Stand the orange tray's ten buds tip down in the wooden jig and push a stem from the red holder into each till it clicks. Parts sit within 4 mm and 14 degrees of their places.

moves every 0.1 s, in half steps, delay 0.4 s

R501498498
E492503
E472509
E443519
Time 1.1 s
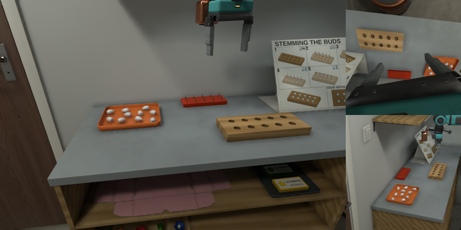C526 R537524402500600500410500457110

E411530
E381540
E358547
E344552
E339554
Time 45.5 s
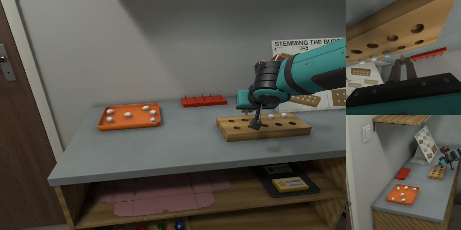C526 R560574412505564576400500506015

R500506498
R500514498
R498522498
R500526498
R500526498
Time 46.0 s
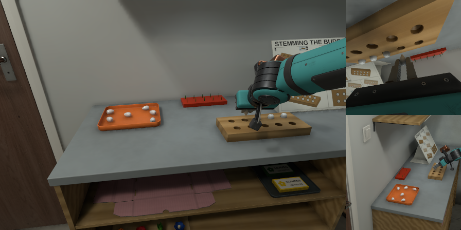C526 R560575412505564576400500506015

R500518500
R500512500500500500513
hold
hold
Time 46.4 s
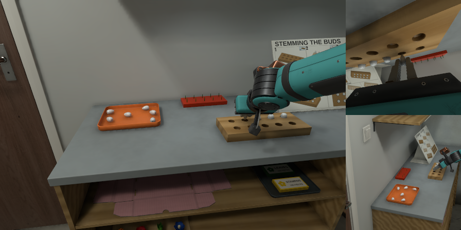C526 R559579412505564576400500506015

hold
hold
hold
R500488498
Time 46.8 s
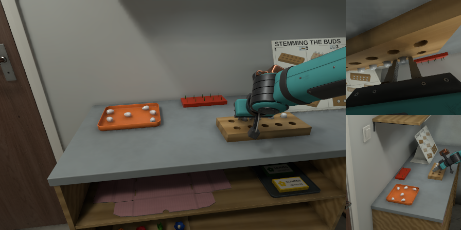C526 R559581412505564576400500506028

R498474498
R480456500498506502500
R455446504491514503503
R417448510477532504500
R387456514465548507500
R368470514459560512500
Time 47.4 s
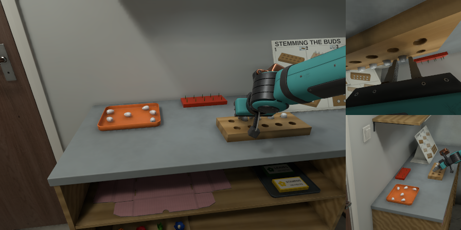C526 R559580412505564576400500506028

R363478513455564516500
R366486511457566522500
R369490513459566527500
R372494513463564531500
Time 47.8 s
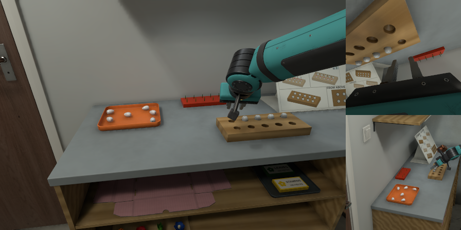C526 R547571414515573567403499523031

R374496514465564533500
R375498514469566538500
R373500514472566539500
R375502514477566544500
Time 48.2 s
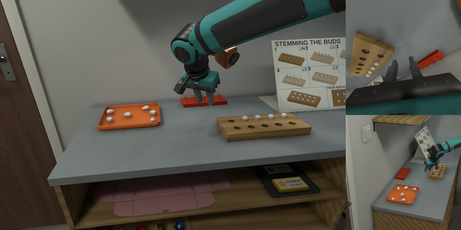C526 R522568416526589536420499560031

R374504514481566547500
R375506513487566549500
R375506514490566549500
R374510514497566550500
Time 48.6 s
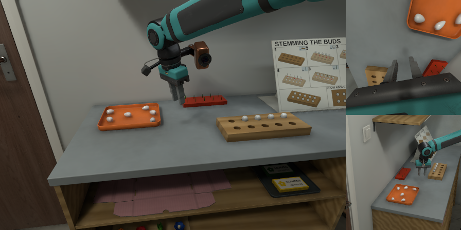C526 R499568419514599509451499587031

R372512515501566550500
R370516515506566550500
R370520517511564549500
R376528516514558543500
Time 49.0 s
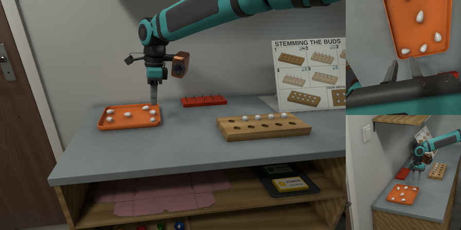C526 R473569422484599500495499600031

R388532514516550537500
R419532510513534524500
R452528505508518512500
R482518503503506505500
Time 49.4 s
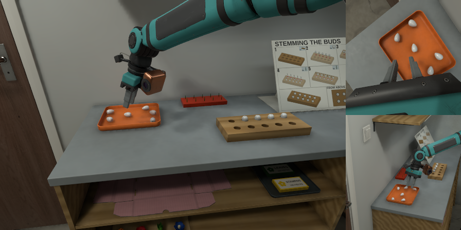C526 R452572424461591513531499595031

hold
hold
hold
hold
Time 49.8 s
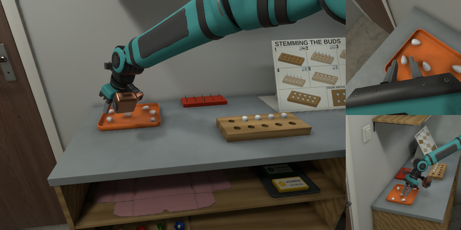C526 R435578426452583530553499585031

hold
R503496500
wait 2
R503500500
R503506500
R503518500500502500500
R503526500
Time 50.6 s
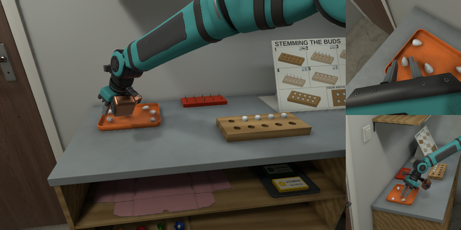C526 R434579426452582531553500585031

R503532500
R503530500
R503524500
R503516500
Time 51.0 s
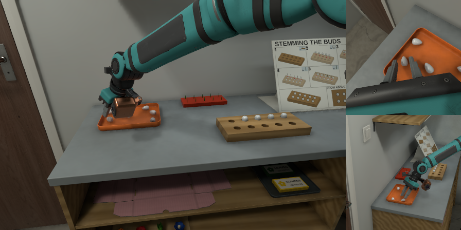C526 R435582426452582531554500584031

hold
hold
hold
R501498498500500500483
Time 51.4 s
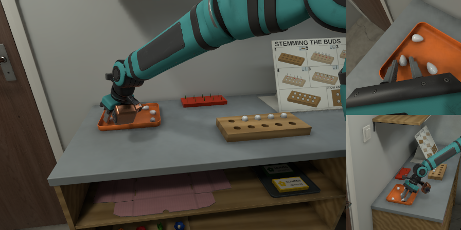C526 R435587427452582531554500584031

hold
hold
hold
hold
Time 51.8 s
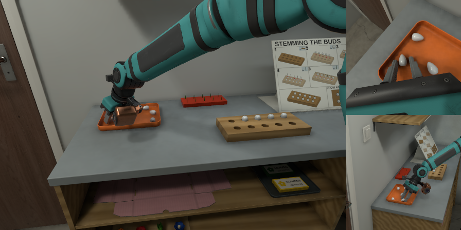C526 R435588427452582531554500584029

hold
R503486500
R506472499
R521452496498496499500
R542442493495492493500
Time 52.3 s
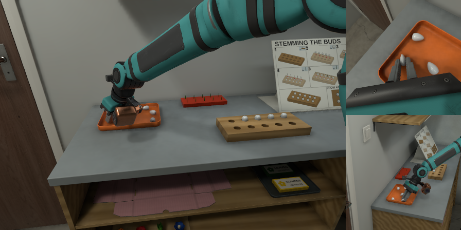C526 R435588427452582531554500584015

R576438490490480481500
R604444485484466469500
R625454483483456459500
R633460480483450453500
